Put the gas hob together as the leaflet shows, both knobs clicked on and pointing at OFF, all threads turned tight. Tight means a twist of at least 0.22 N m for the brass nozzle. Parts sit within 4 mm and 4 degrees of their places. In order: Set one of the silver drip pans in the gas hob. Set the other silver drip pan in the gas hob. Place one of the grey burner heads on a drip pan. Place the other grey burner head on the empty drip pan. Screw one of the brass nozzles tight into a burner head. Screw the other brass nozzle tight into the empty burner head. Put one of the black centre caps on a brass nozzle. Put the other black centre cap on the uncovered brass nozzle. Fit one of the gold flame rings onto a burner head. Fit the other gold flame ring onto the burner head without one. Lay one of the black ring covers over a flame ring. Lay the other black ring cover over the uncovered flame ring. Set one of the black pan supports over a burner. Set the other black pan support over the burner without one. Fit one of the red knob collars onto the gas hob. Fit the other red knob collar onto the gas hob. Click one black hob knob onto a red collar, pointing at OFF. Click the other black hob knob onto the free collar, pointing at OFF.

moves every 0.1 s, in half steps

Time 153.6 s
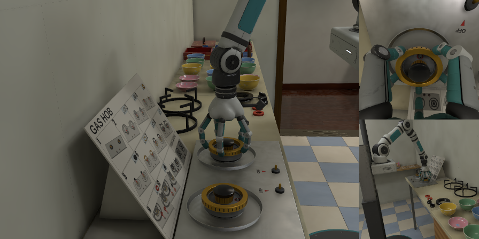C520 R529616503500600500416500445099t500442647i555481646m534546647r466546646l446481646e582468523

Rt500504500i493502500m496494500r504495500l507502500
R501498502t500499500i501500500m500501500r500501500l499500500
Rr500501500
Rm500501500r500501500
Rt500499500i501500500m501500500r499500500l499500500
R503496501t500498500i502499500m501501500r499501500l498499500
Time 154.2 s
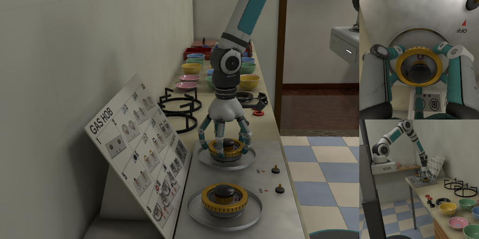C520 R529616503500600500416500445104t500439647i557481647m535548647r465547647l443481647e582468523

R503480501t500494500i505498500m504505500r496506500l494498500
R503464503t500491500i508498500m505508500r495508500l491498500
R506456517t500493500
R510458537t500497500
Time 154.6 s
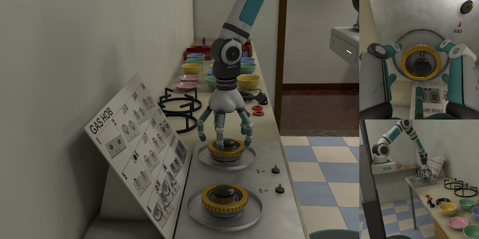C520 R530609506500600500416500445120t500431647i565479647m540555647r460555647l435479647e585464525

R517468566
R521478590
R526488602
R526494603
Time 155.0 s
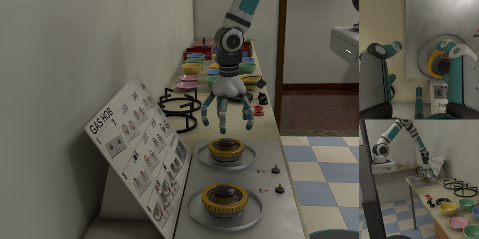C520 R534605525500600500416500445121t500431647i565479647m541555647r460555647l434479647e588457535

R526498602
R526498602
R526500603
R526500603
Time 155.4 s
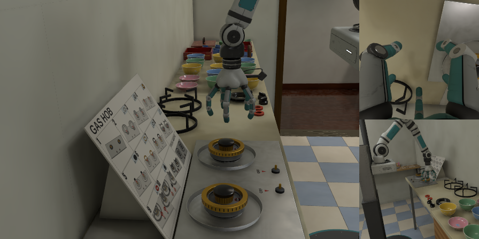C520 R540605548500600500416500445121t500431647i565479647m541556647r460555647l434479647e589454547

R524498604
R526498603
R526500603
R526500603
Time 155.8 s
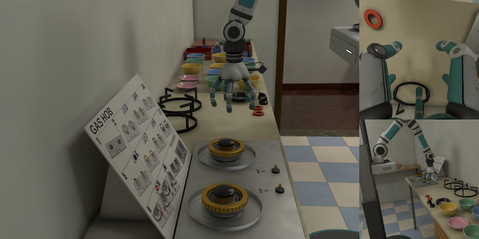C520 R545605571500600500416500445121t500431647i565479647m541556647r460555647l434479647e591453560

R526498602
R526498602
R526500603
R526500603
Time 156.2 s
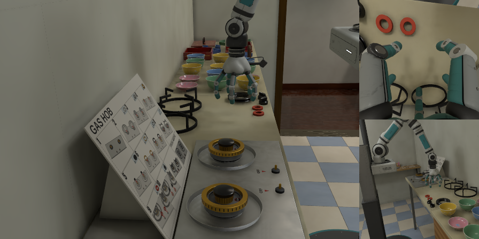C520 R550606594500600500416500445121t500431647i565479647m541556647r460555647l434479647e595453572

R524500602
R524498602
R524498602
R527500601500498500500
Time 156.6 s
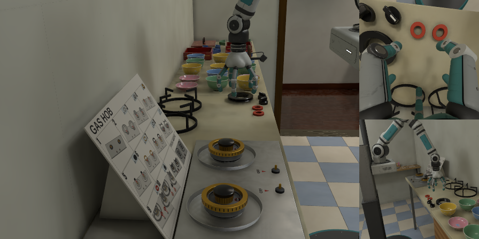C520 R555606617500600500417500445121t500431647i565479647m541556647r460555647l434479647e598456584

R526500602
R525502600
R523508596
R523516590
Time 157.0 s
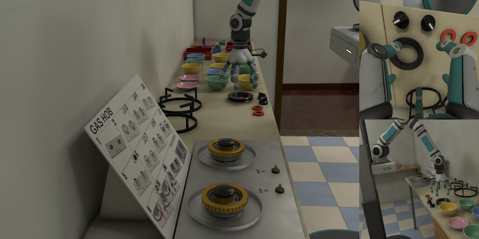C520 R560607639500600499417499444121t500431647i565479647m541556647r460555647l434479647e602461596

R517522566
R510526539
R506518515
R503508503
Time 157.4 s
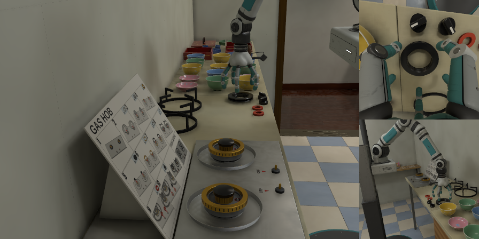C520 R562612647500600499417500444121t500431647i565479647m541556647r460555647l434479647e602467603

hold
hold
R501498497
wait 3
R503498497
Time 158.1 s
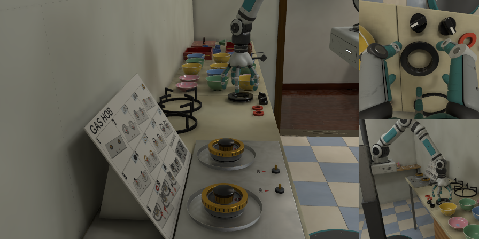C520 R562612647500600500417500444121t500431647i565479647m541556647r460555647l434479647e602467603

R502498495
hold
hold
hold
R502516499500502500500
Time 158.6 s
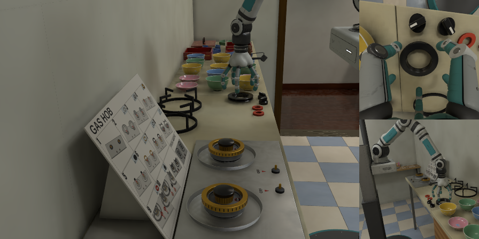C520 R562612646500600500417500444121t500431647i565479647m541556647r460555647l434479647e602467602

R502534499
R501542497
R500540500t500505500i498501500m499499500r501499500l501500500
R502526499t500508500i495502500m497496500r503496500l505502500
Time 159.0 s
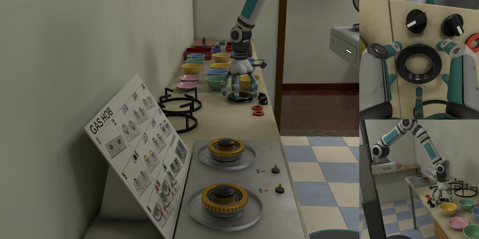C520 R562621646500600500416500445121t500432647i565479647m540555647r460555647l434479647e599473605

R503512497t500508500i492503500m495493500r505493500l508503500
Rt500509500i490503500m494491500r506491500l510503500
Rt500497500i498501500m499499500r501499500l501500500
Rt500501500i495501500m497496500r503496500l504501500
Rt500504500i491503500m494492500r507492500l509503500
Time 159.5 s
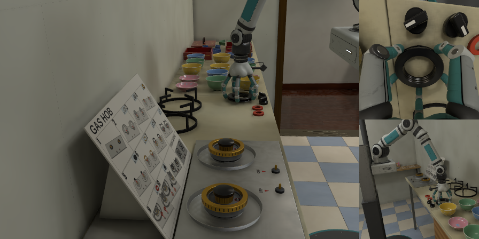C520 R562623646500600500416500445109t500438647i559481647m537550647r463550647l441481647e599474606

Rt500506500i489504500m493491500r507491500l511504500
hold
R502494499
R500480496
R499462487
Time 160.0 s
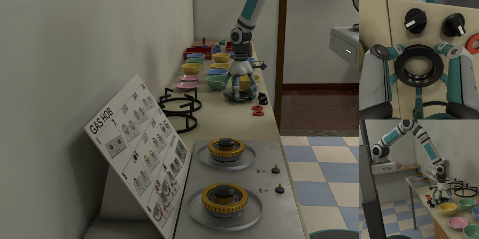C520 R562620646500600500416500445107t500438647i558481647m536549647r464549647l442481647e599473605

R495444464
R489436438
R484446414
R481462400
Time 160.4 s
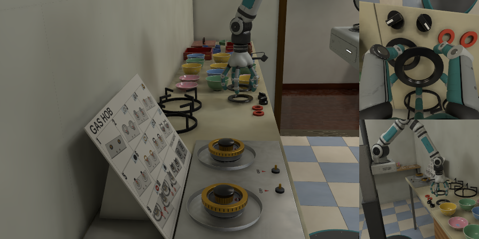C520 R559609631500600500416500445107t500438647i558481647m536549647r464549647l442481647e601462595

R479476394
R480486392
R480494392
R480496392
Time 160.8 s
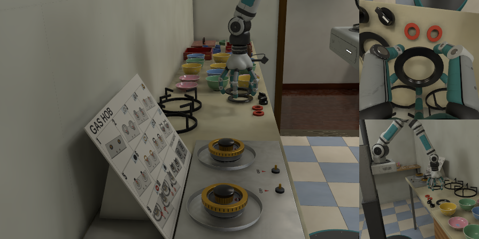C520 R554606607500600500416500445107t500438647i558481647m536549647r464549647l442481647e598455582

R479496394
R481498394
R480498392l510503499
R480498392
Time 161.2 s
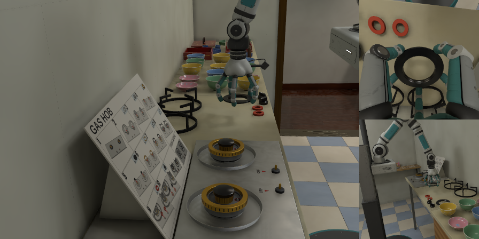C520 R550606583500600500416500445107t500438647i558481647m536549647r464549647l442481647e594453569

R481498394
R479498394
R479498394
R481498394
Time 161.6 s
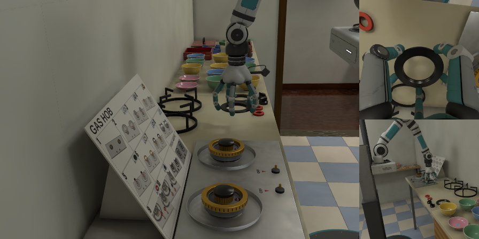C520 R545606559500600500416500445107t500438647i558481647m536549647r464549647l442481647e591453556

R481498394
R479498394m495492499
R479498394
R480498396
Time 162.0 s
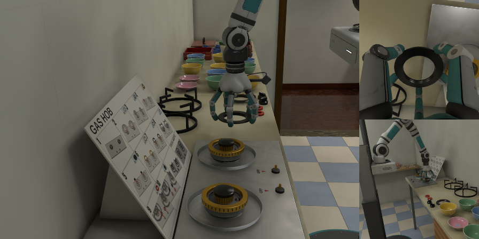C520 R540607535500600500416500445107t500438647i558481647m536549647r464549647l442481647e589454542

R480496396
R479496394
R479498394
R479498394
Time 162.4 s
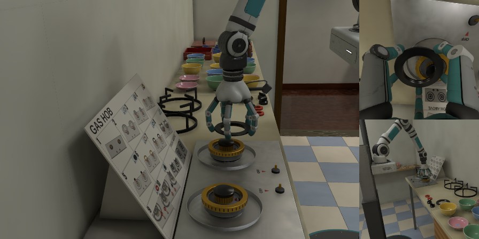C520 R535607511500600500416500445107t500438647i558481647m536549647r464549647l442481647e588458529

R482496396
R482496396
R479498394
R479498394
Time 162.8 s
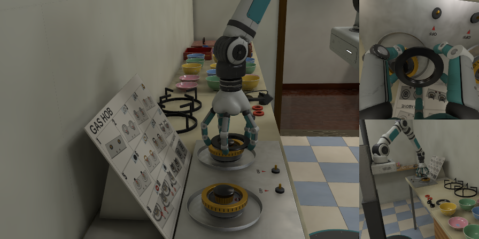C520 R530607486500600500416500445107t500438647i558481647m536549647r464549647l442481647e588464517

R480496396500500500500
R482496396
R481496394m494493500
R479496394l509504500
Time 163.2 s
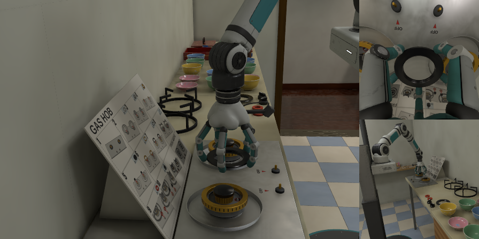C520 R525606462500600501416501445107t500438647i558481647m536549647r464549647l442481647e587473506

R480498396
R481500398
R484502408
R486508424i490503499
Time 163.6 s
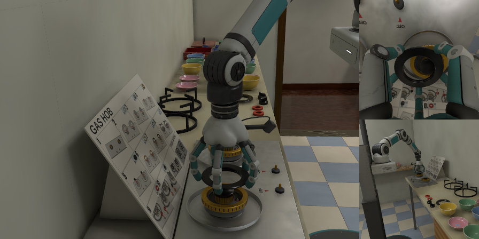C520 R521608441501600501416501445107t500438647i558481647m536549647r464549647l442481647e586486496

R493518453
R497524482
R500516496i490504499
R503506501
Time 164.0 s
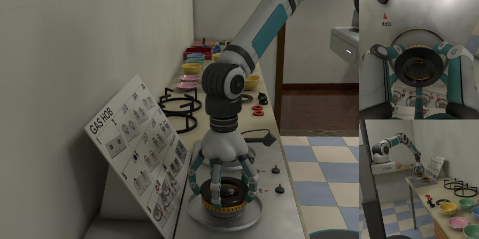C520 R520612436500600501416501445107t500438647i558481647m536549647r464549647l442481647e586495492

hold
R503498501l510503499
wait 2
Rl509503500
hold
Rm495492500
hold
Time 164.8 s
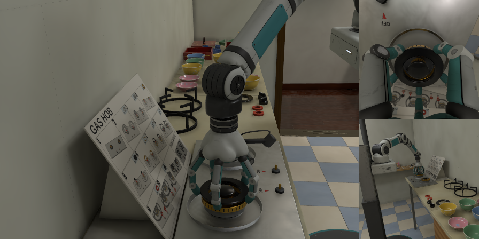C520 R520612436500600500416500445107t500438647i558481647m536549647r464549647l442481647e586495492

R502496506
hold
hold
R503496503
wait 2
R503498501
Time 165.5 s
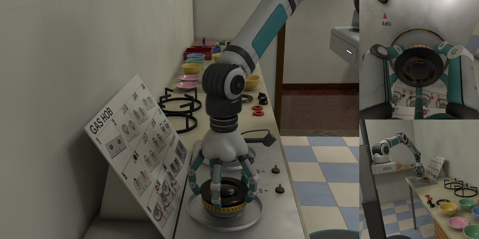C520 R520612436500600500416500445107t500438647i558481647m536549647r464549647l442481647e586495493

hold
R503502501
R503504501m494493499
R503502501
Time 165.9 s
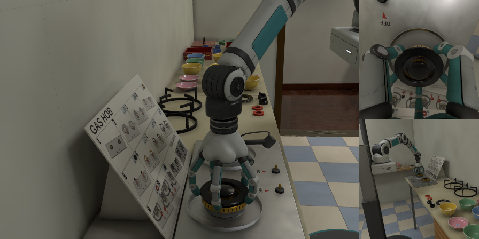C520 R520614436500600500416500445107t500438647i558481647m536549647r464549647l442481647e585496492

R503500501
hold
hold
hold
R503500501
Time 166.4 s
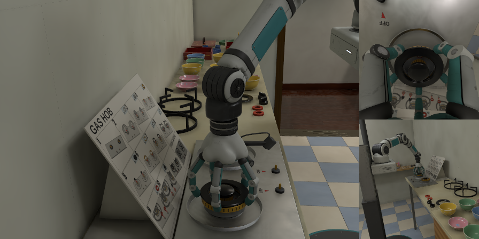C520 R520614436500600500416500445107t500438647i558481647m536549647r464549647l441480647e585496492

R503504501t500504500i493503500m496494500r505494500l507503500
Rt500501500i497501500m499498500r502498500l502501500
Rt500499500i501500500m500501500r500501500l499500500
Rm500501500
Rt500499500i501500500m500501500r499501500l499500500
Rt500499500m501501500
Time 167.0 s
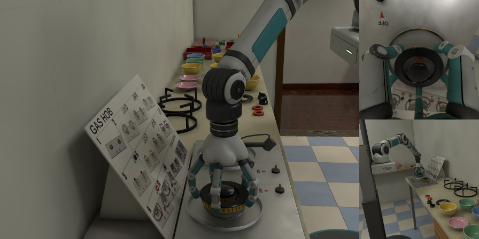C520 R520615436500600500416500445110t500437647i559480647m537551647r463550647l440480647e585497492

R503494501t500497500i503499500m502502500r498502500l497499500
R503480503t500494500i506498500m504505500r497505500l495498500
R505464507t500495500
R509460529i504499500l497499500
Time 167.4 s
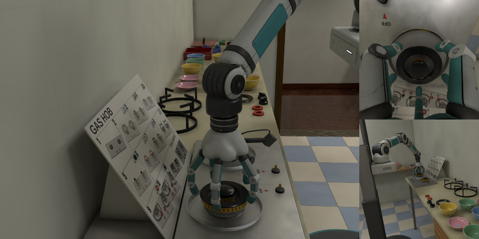C520 R520611436500600500416500445119t500432647i564479647m540554647r460554647l436479647e586493493

R512462555
R516472582
R521484601
R524494609
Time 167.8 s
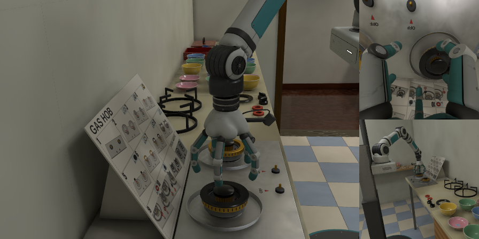C520 R523606453500600500416500445122t500431647i565478647m541555647r460555647l435478647e587478501

R523498607
R525498606
R523498607
R523500607
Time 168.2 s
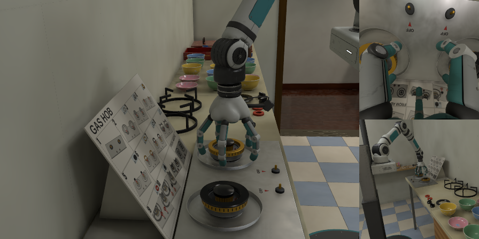C520 R528606476500600500416500445122t500431647i565478647m541555647r460555647l435478647e588467512

R523500607
R523500607500500500500
R523500607
R523500607
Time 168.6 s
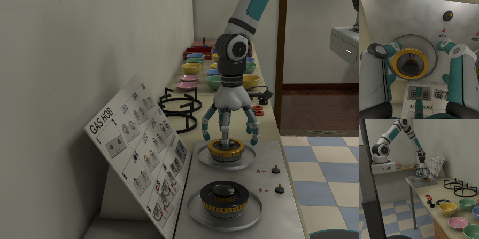C520 R533606500500600499416499445122t500431647i565478647m541555647r459555647l435478647e588460523

R523500607
R523500607
R523498607
R523498607
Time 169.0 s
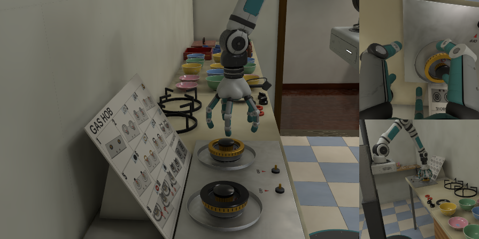C520 R538607524500600499416500445122t500431647i565478647m541555647r459555647l435478647e589456535

R523500607
R523500607
R523500607
R523500607
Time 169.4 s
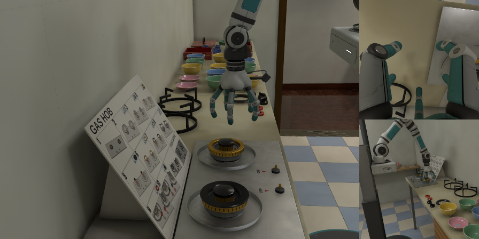C520 R542607547500600499416500445122t500431647i565478647m541555647r459555647l435478647e589454548

R523500607
R523500607
R523500607
R523500607
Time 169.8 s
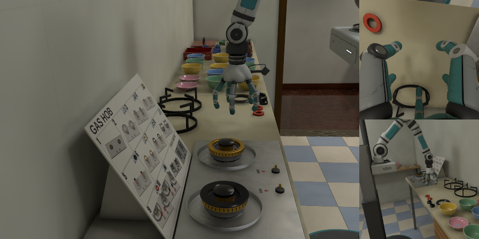C520 R547607571500600499416499445122t500431647i565478647m541555647r459555647l435478647e591453562

R523502607
R523502607
R521500606
R523500605
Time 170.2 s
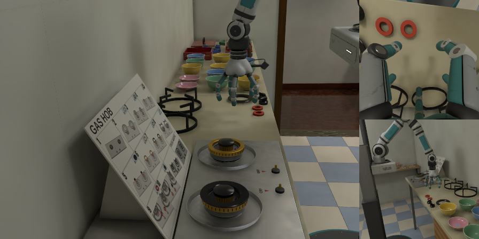C520 R552608595500600499416500445122t500431647i565478647m541555647r459555647l435478647e594455575

R523500607
R523500607
R523500605
R523500605
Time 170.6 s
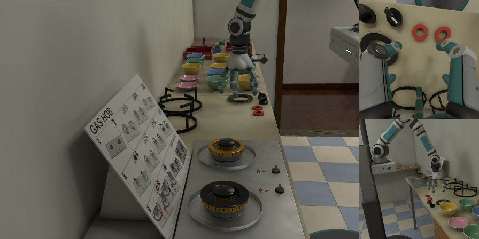C520 R557608618500600499416500445122t500431647i565478647m541555647r459555647l435478647e598458588

R523502605
R521510601
R520516593
R515524569
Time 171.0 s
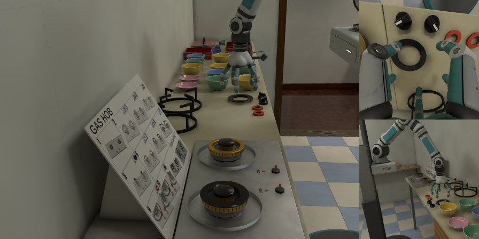C520 R561610641500600499417500445122t500431647i565478647m541555647r459555647l435478647e602464599

R511526541
R506518515
R501508504
hold
